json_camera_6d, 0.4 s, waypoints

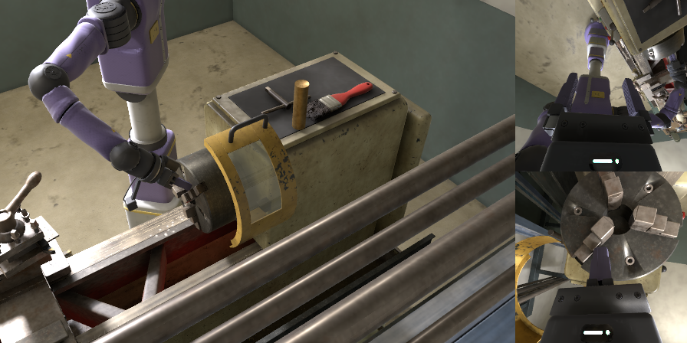R -172 33 1293, 65 37 67, -56 -37 74, 0. L -30 -494 1315, -1 73 68, -18 67 -72, 68. Camera 2093, 1 -73 -68
{"right": {"position": [-0.172, 0.033, 1.293], "rotation": [-0.522, 0.852, 0.032, -0.557, -0.369, 0.744], "gripper": 0.000}, "left": {"position": [-0.030, -0.494, 1.315], "rotation": [0.984, 0.129, -0.127, -0.180, 0.670, -0.720], "gripper": 0.068}}

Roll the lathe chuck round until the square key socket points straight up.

{"right": {"position": [-0.162, 0.055, 1.292], "rotation": [-0.522, 0.852, 0.027, -0.549, -0.361, 0.754], "gripper": 0.000}, "left": {"position": [-0.031, -0.495, 1.316], "rotation": [0.983, 0.131, -0.126, -0.181, 0.671, -0.719], "gripper": 0.068}}
